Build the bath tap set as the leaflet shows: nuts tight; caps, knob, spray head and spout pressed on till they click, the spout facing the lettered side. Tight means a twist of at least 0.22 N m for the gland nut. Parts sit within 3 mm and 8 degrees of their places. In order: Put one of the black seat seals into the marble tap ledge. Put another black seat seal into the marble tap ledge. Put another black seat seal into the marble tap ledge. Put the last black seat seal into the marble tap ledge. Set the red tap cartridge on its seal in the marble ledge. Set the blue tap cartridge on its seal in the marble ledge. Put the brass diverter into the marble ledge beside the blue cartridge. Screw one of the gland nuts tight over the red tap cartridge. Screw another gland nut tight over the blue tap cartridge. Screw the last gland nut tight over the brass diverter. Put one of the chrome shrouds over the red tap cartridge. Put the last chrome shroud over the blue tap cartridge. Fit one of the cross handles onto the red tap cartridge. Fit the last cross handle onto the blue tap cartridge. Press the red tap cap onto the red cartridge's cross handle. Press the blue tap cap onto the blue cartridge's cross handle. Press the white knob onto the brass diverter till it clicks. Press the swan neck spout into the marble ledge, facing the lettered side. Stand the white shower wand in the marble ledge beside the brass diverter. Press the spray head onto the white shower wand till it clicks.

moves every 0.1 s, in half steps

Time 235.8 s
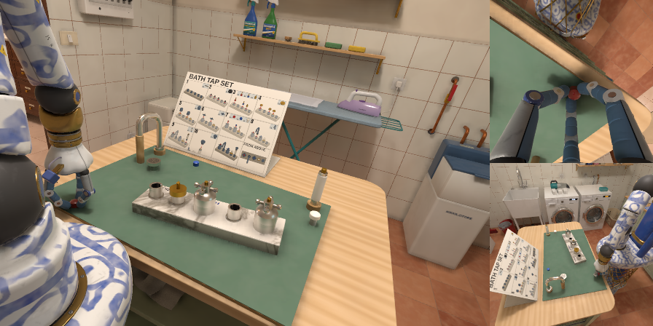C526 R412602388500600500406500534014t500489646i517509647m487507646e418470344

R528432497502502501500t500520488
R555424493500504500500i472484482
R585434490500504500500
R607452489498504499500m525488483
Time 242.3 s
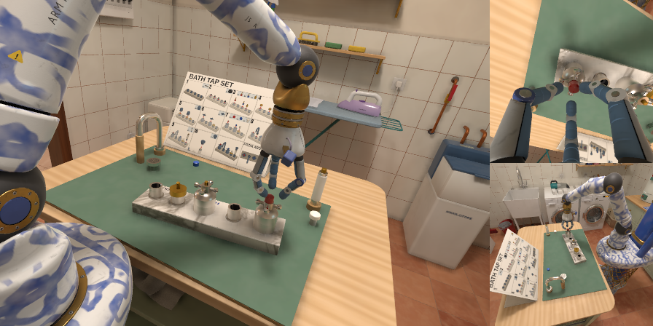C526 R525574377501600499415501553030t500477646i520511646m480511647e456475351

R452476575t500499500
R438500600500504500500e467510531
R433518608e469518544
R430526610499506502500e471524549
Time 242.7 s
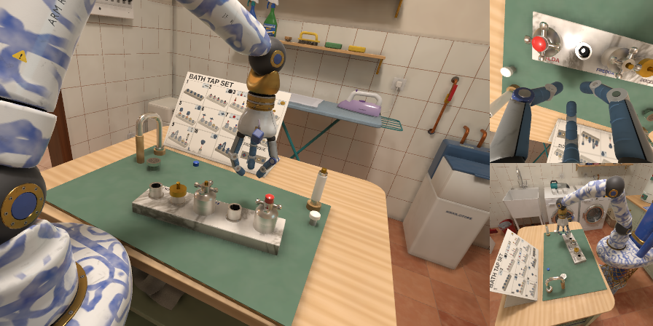C526 R511574398502600499416502555032t500476646i521512646m479512647e449476356

R430528610501506503500e473528550
R430528610502506501500
R430526610502506501500
R431526608502506501500
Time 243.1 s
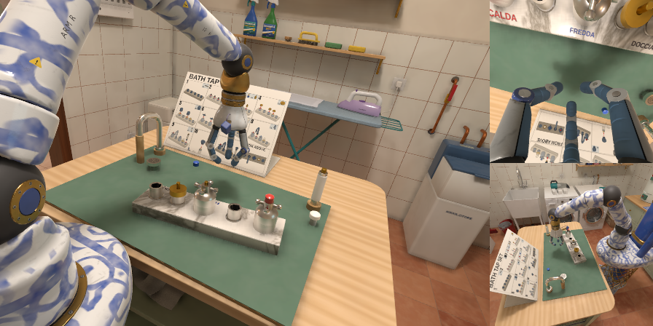C526 R496579421501600499419501559032t500476646i521512646m479512647e443483367

R433528608502506501500
R432528610502506501500e474554555
R432528610502504501500
R434530605502504501500
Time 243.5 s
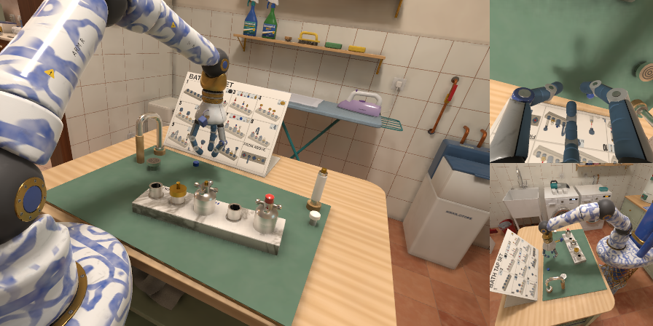C526 R481585443501600499421501562032t500476646i521512646m479512647e438494379

R440532594502504501500
R455534572
R472534548
R489520522
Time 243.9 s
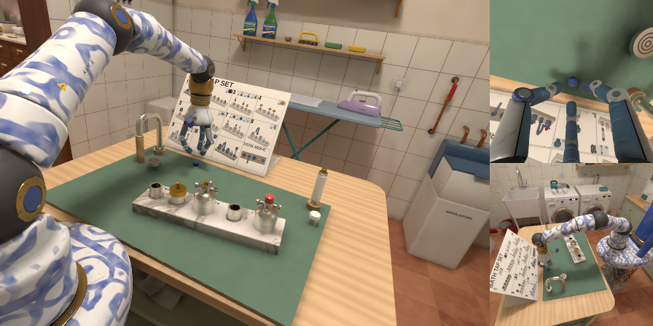C526 R473592456500600499422501563032t500476646i521512646m479512647e437506387

hold
R502500501
hold
R502504501
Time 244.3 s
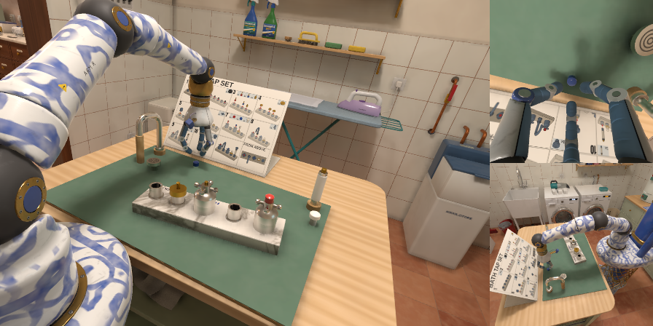C526 R473593457500600499422501563032t500476646i521512646m479512647e437507387

R500524500
R500546500503502499500
R500554500
R500546500e494522511
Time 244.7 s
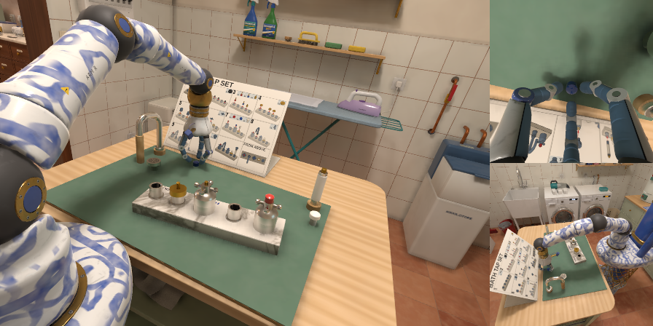C526 R473602457501600500423500564032t500476646i521512646m479512647e437510388

R501526498
hold
hold
Rt500502500i498499500m502499500
Rt500505500i497498500m504498500
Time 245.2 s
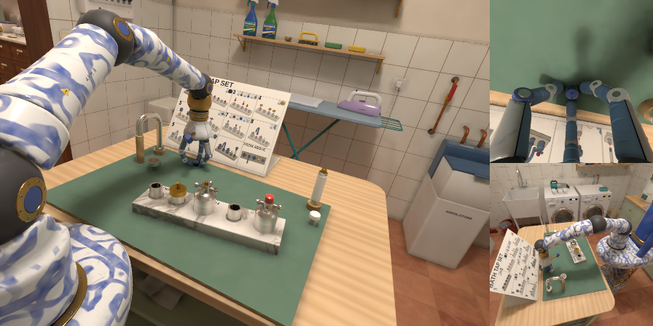C526 R473604457501600500423500564032t500476646i521512646m479512646e436511389

hold
Rt500505500i496498500m504497500
Rt500505500i496498500m504497500
Rt500505500i496498500m504497500
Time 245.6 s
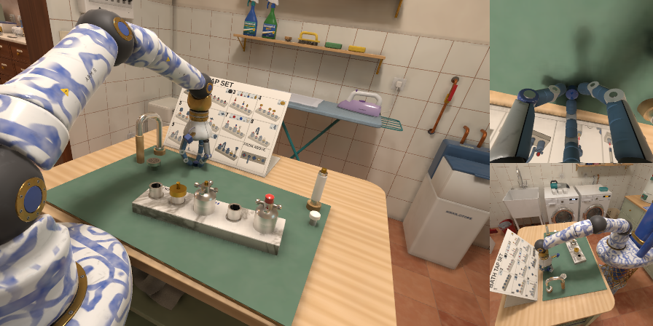C526 R473604457501600500423500564021t500483647i517510646m484509647e436511389

Rt500505500i496497500m504498500
Rt500500499i500499500m504498500
R500502500t500502499i498498499m502499499
Rt500505497i493496496m506496496
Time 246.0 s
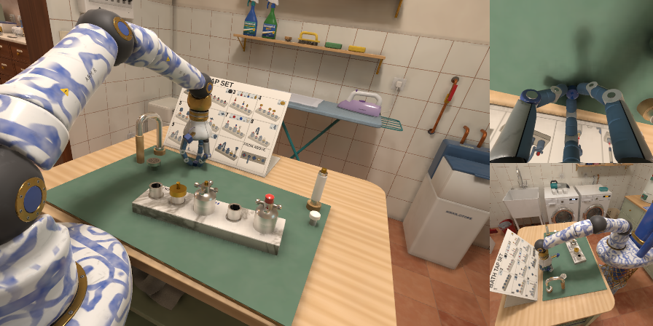C526 R473604457501600501423500564018t500484646i517509647m486508647e436511389

R500502500t500508497i490495495m508495495
Rt500507497i491495496
hold
hold
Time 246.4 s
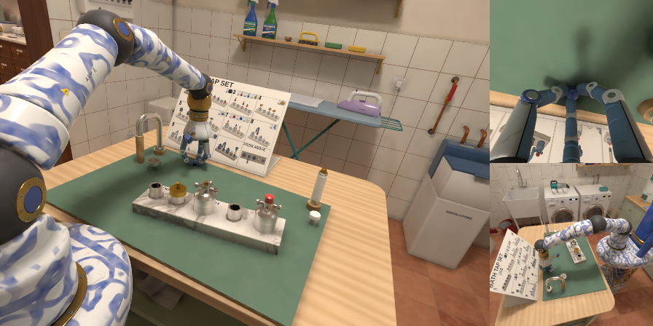C526 R473604457501600500423500564016t500486646i515509646m487507646e436511389

R501480498t500511495i485491492m513493493
R503458490500498500500t500518490i477486485m522488485
R507440465t500520488i474485482m524486482
R512434437500496500500m524487483
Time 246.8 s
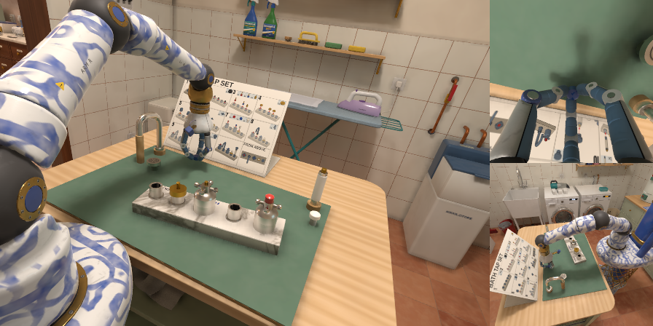C526 R474595452501600501422500563013t500487645i515509646m488506645e436506386

R519436411500496500500t500519489m523487484
R522444396497494501500i475484482
R524448388497494501500e493422432
R522450387498492499500
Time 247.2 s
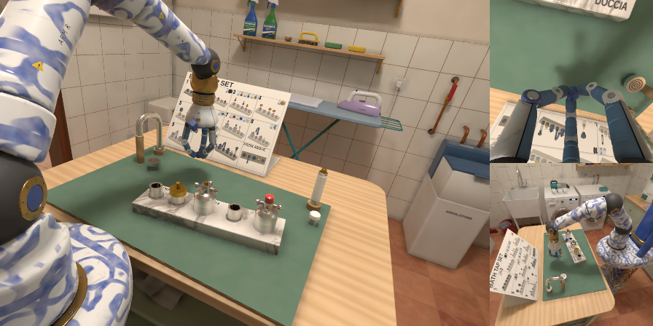C526 R478585434500600501420499560013t500487645i515509646m489506645e434488373

R522452387498492499500m522489485
R525452386496492499500
R525452386496494501500
R522452387497494501500
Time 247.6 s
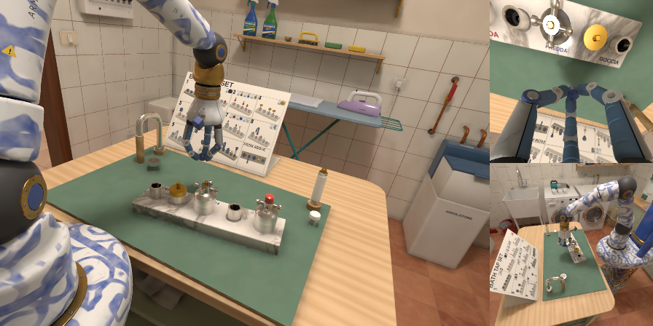C526 R483574408501600501417500555013t500487645i515509646m489506645e435474355

R523458392498494499500
R522466400
R517482421496498501500
R512498445496498501500i475482482m522490486
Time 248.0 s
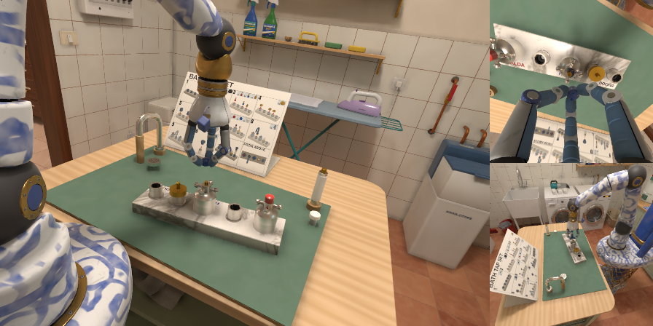C526 R487568389501600501415500553013t500487645i515509646m489506645e438466337

R507504471
hold
hold
hold
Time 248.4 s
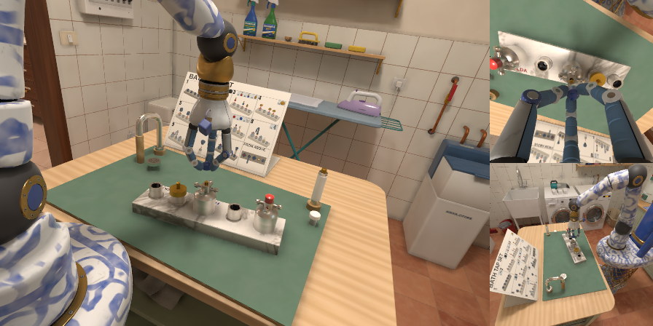C526 R488568387501600500415501552013t500487645i515509646m489506645e439466335

R503516499
R503532499498500499500
R501538498e496510530
R501532498e496508526
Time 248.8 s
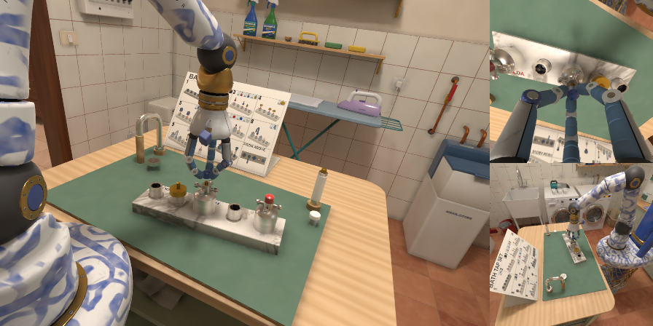C526 R488574387501600499415501552013t500487645i515509646m489506645e438467340

R501526498
R502520501
R500518500
R500518500t501519489m522491486
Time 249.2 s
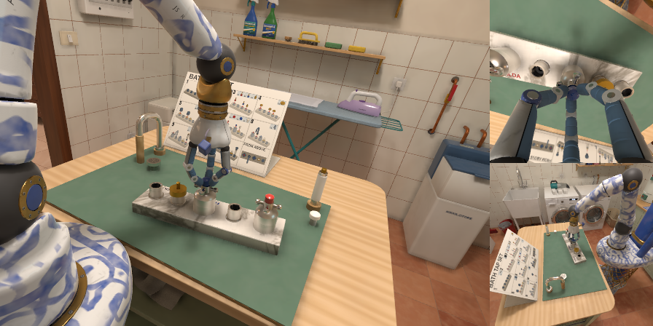C526 R488579387501600499415501552013t500487645i515509646m489506645e438468343

R499520497
R499520497
R499520497
Ri475486484m523487484
R499512497
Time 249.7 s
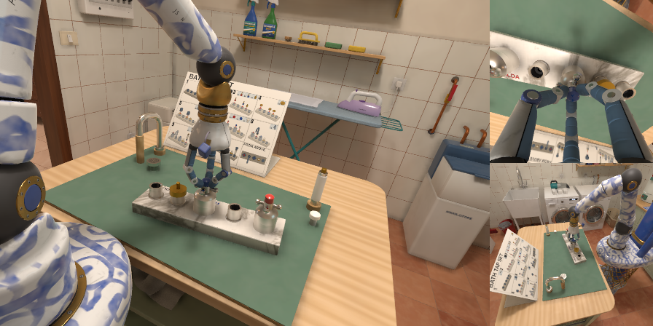C526 R488580387501600499415501552012t500488645i515508645m489506644e439468344

R499506497
R499500497
R499496497
hold
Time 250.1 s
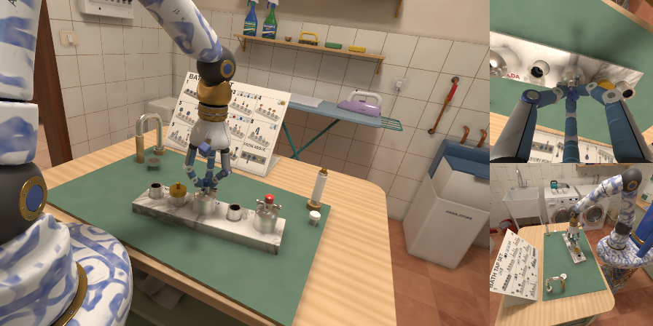C526 R488579387501600499415501552013t500488645i514509645m488506645e438468344

hold
Rt500514493i481488489m518490489
Rt500505498i493496497m507497497
Rt500499500i501500500m500501500
Ri501501500m499501500
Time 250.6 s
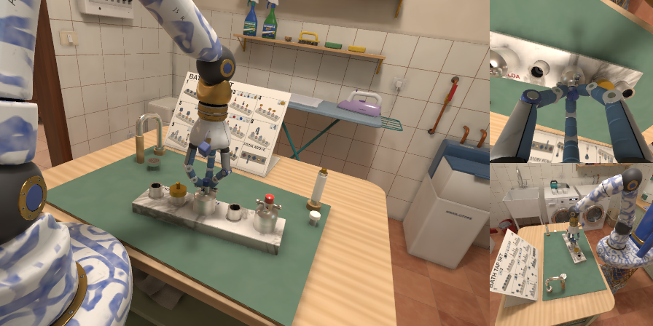C526 R488579387501600499415501552016t500486646i515510646m486507646e438468343

Rt500498499i502501499
Rt500498499m499500499
Rt500494500i504502500m496502499
Rt500494501i504501501m495504500
Rt500495501m495504501
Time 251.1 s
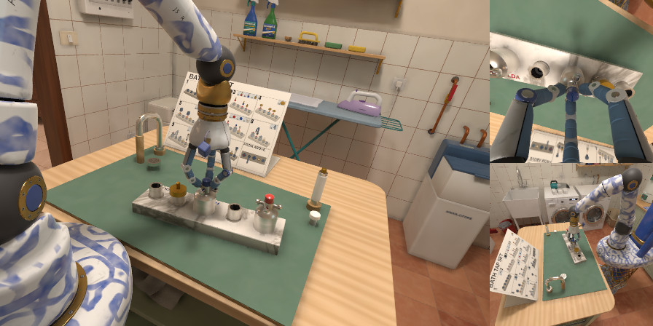C526 R488579387501600499415501552025t500480645i519512646m483509645e438468343

Rt500497501i501500501m497503501
Rm499501501
hold
hold
R500478500
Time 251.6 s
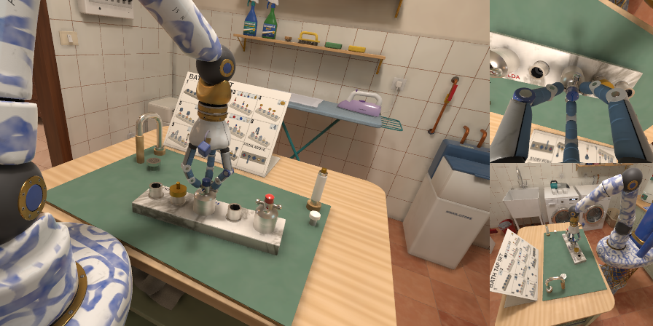C526 R488579387501600499415501552030t500478646i520512646m481511646e438468343

R506460500500502500500t500497500i502501500m497502500
R537454504500508500500m497502500
R572464507500516500500t500497500i502501500
R600486510500526500500t500496500i503502500m497502500
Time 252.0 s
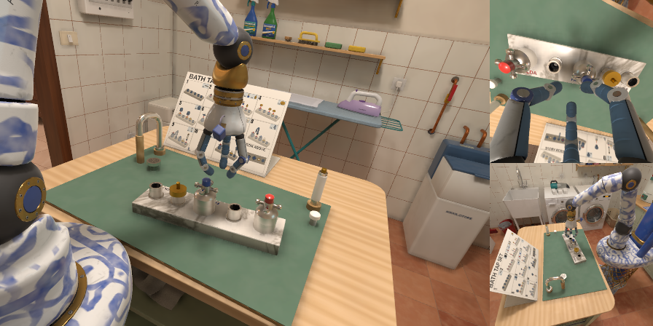C526 R498570388501600499419501559035t500475646i522513647m478513646e440468343

R613504508500532500500i503501500e543542579
R619516510500536500500
R619518510501540498500
R621520508503542499500
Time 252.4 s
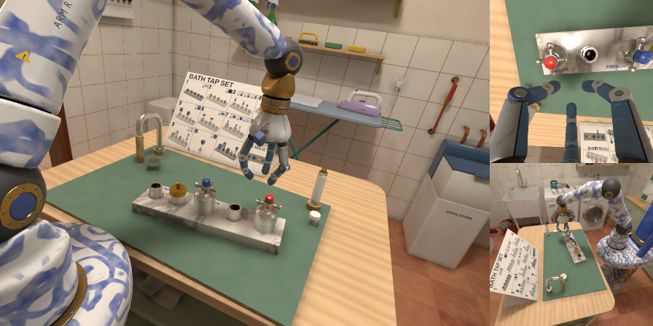C526 R519573390500600498435501576040t500472646i524514647m476514646e451478359

R620520508503542499500
R619520510501540498500
R616522511501536496500e584578532
R606534510503532497500e583580523
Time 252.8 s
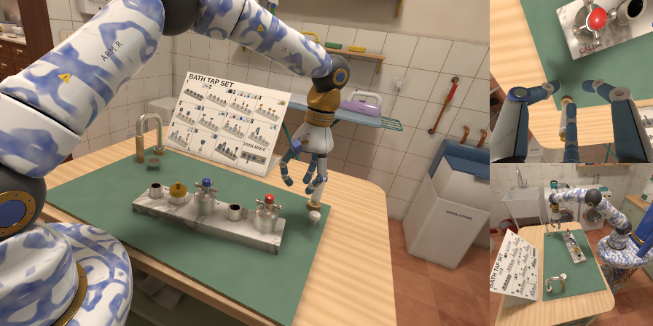C526 R547578392500600498462501592041t500472646i524514647m476514646e469493368

R590546507503526499500
R562550503503518499500
R532546504503510497500
R510526503501504496500
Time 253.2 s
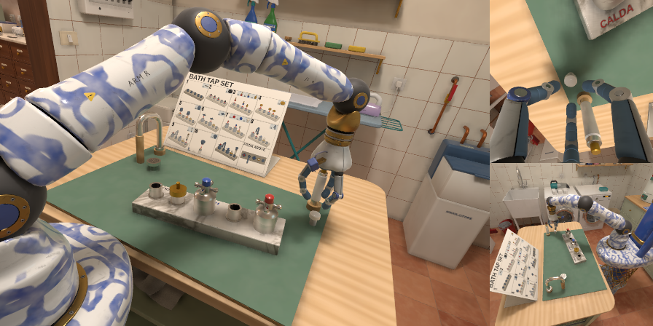C526 R558587393500600499473501596041t500472646i524514647m476514646e482506369

R502510501501502498500
hold
hold
R500522500
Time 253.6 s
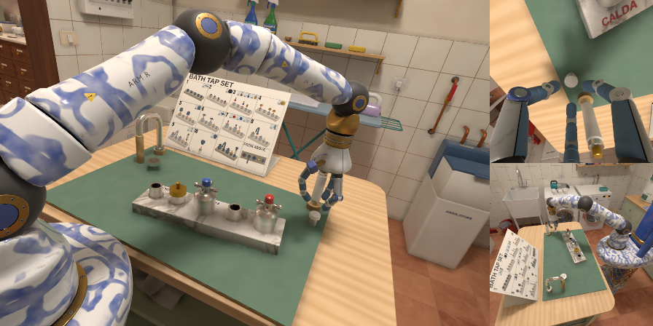C526 R558588393500600499473501596041t500472646i524514647m476514646e482506370

R501546498
R501556498
R500546500
R498528499
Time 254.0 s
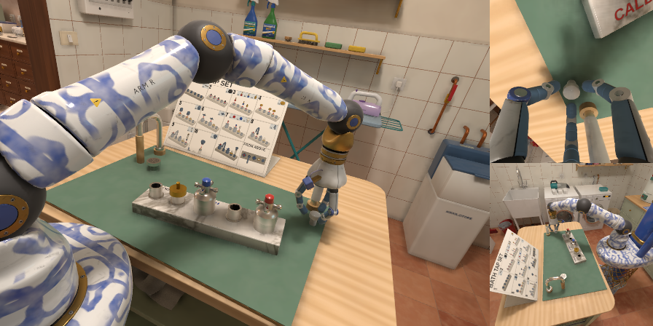C526 R558599393500600499473501596041t500472646i524514647m476514646e483510371

hold
R500500500
Rt500502500i498499500m502499500
Rt500504500i496498500m504498500
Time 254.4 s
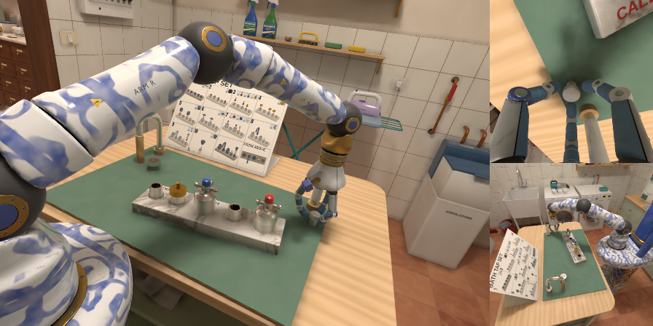C526 R558599393500600499473501596039t500473646i524513647m476514646e484510371

Rt500504500i496498500
Rt500504500i496498500m504498500
Rt500504500i496498500m504498500
Rt500504500i496498500m504498500
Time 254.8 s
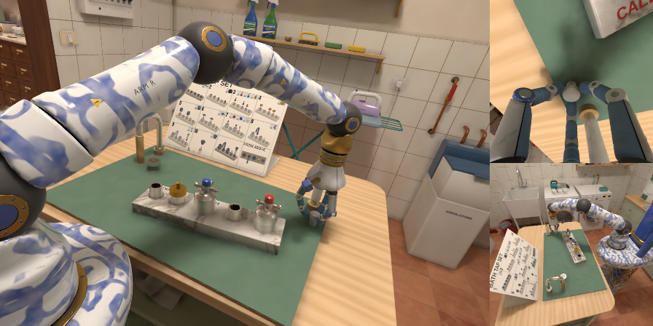C526 R558599393500600499473501596030t500477646i520511647m481512646e483510371

Rt500504500i496498500m504497500
Rt500504500i496497500m504497500
Rt500499500i500499500m501499500
Rt500503499i495497498m504498498
